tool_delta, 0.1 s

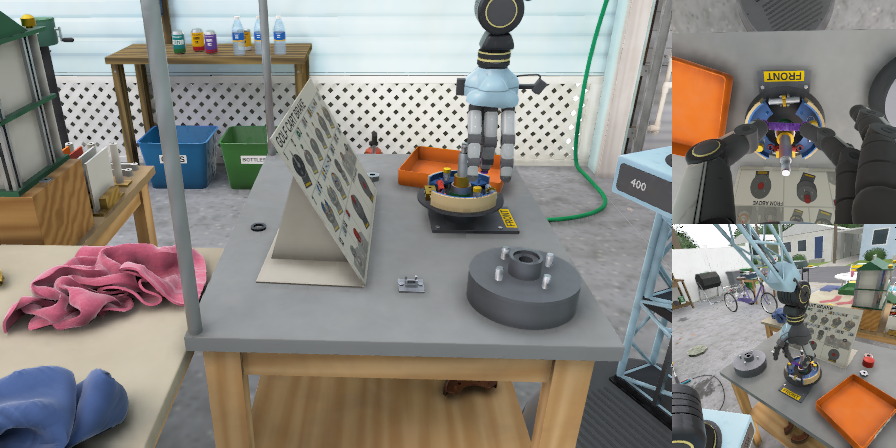R 293 408 1140, 1 100 0, -12 0 -99, 43, tips 0 -35 176, 30 95 176, 0 32 178, -30 94 177. Base. Camera 555, 0 44 90, 100 1 0

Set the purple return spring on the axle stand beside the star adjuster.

R501500520500499493485t500511497i500501500m500486496r500500500 B500500500
